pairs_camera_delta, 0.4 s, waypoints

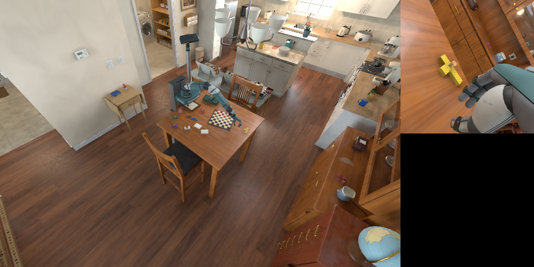R 434 -93 2012, -2 81 58, 94 22 -27, 26, tips 15 26 124, 24 67 125, 6 67 125. Base. Camera 1535, 1 -66 -76

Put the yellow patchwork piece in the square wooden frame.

position x=+127 y=+16 z=+13 rotation rx=+5.1 ry=+19.1 rz=-5.3 grip=+1 thumb thumb_x=+0 thumb_y=+0 thumb_z=+0 index index_x=+0 index_y=+0 index_z=+0 middle middle_x=+0 middle_y=+0 middle_z=+0
